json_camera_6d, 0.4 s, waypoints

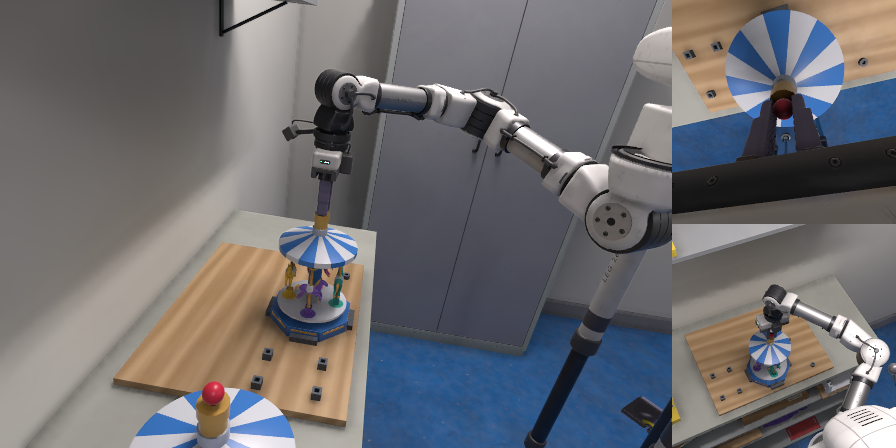R -25 -35 840, -12 90 41, 14 -39 91, 18. Base. Camera 611, 12 -90 -42
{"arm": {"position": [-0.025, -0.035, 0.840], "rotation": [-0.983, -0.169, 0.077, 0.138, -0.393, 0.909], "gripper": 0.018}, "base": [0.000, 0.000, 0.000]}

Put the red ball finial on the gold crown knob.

{"arm": {"position": [-0.025, -0.032, 0.841], "rotation": [-0.984, -0.161, 0.080, 0.138, -0.392, 0.909], "gripper": 0.030}, "base": [0.000, 0.000, 0.000]}
